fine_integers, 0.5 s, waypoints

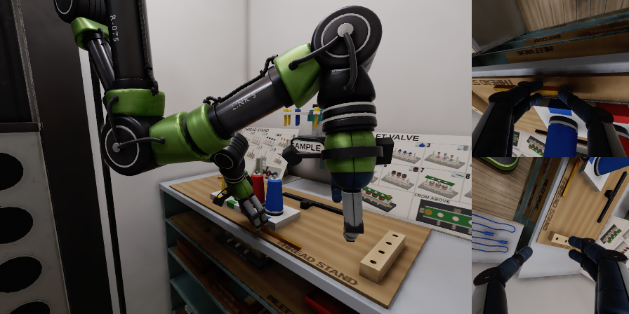R 298 -496 178, 45 14 -88, 75 48 46, 55, tips 0 -37 145, 12 36 146, -12 36 147. L 374 -225 31, 31 -31 -90, 31 93 -21, 23, tips 0 21 146, 12 -19 147, -12 -19 147. Base. Camera -43 -630 327, 63 75 -18, 76 -64 -1
29783,-49634,17809,13613,24008,5063,5536,0,-3669,14522,1152,3566,14641,-1151,3590,14662,37352,-22455,3113,3760,27307,-3830,2287,0,2064,14572,1151,-1928,14652,-1151,-1938,14674,0,0,0

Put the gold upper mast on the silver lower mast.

29777,-49640,17813,13618,24013,5063,5605,0,-3695,14524,1151,3633,14646,-1152,3625,14666,37474,-22984,5177,4986,27335,-3452,2126,0,1855,14541,1152,-1959,14625,-1151,-2008,14647,-4,-4,2
